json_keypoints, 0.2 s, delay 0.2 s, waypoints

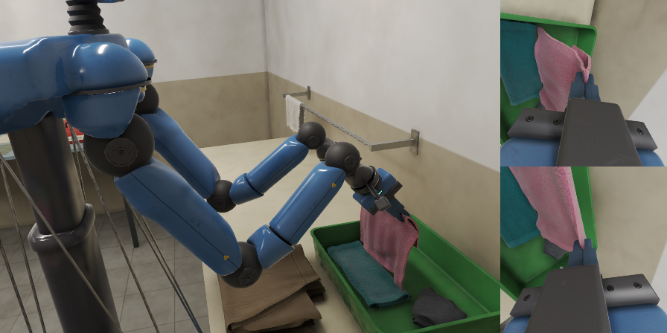R 672 -150 252, 68 -1 -73, 73 -1 68, 5. L 675 42 252, 68 -2 -73, 73 -1 68, 5. Base. Camera 184 -845 702, 17 92 -36, 98 -21 -7
{"right": {"points": [590.4, -148.8, 339.4, 663.2, -150.1, 243.2, 681.5, -150.2, 260.3]}, "left": {"points": [593.5, 44.2, 339.4, 684.6, 42.0, 260.2, 666.1, 42.3, 243.0]}, "base": [0.0, 0.0, 0.000]}

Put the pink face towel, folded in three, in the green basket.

{"right": {"points": [589.8, -149.2, 333.4, 663.6, -151.0, 238.2, 678.3, -151.2, 251.7]}, "left": {"points": [592.6, 45.2, 333.5, 683.3, 43.3, 254.1, 665.8, 43.6, 237.7]}, "base": [0.0, -0.6, 0.000]}
